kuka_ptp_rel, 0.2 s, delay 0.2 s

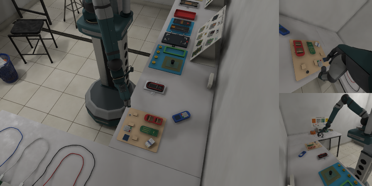R joints -40 45 109 -12 5, 490 379 924, -2 5 -100, 81 58 2, 13, tips 17 27 106, 17 67 108, 6 44 74. Torso joints 735. Base. Camera 1075 640 1863, -57 -19 -80, -32 95 1

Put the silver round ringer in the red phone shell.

PTP_REL {A1 0.00, A2 0.07, A3 -0.12, A4 0.06, A5 0.00}
GRIP(12.8)
SET_torso({t1 -18.0})
